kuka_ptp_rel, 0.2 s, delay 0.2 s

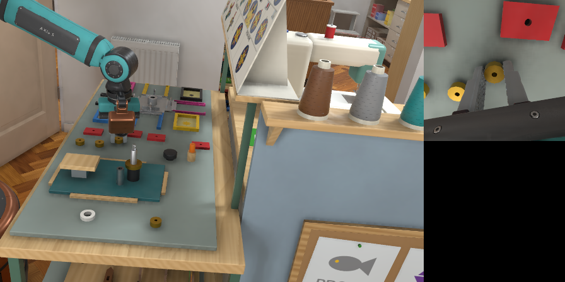R joints 19 5 106 0 69 66, 652 -206 28, 0 0 -100, 100 8 0, 24. Camera 641 -1324 620, 22 86 -46, 97 -19 11

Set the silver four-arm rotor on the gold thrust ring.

GRIP(35.1)
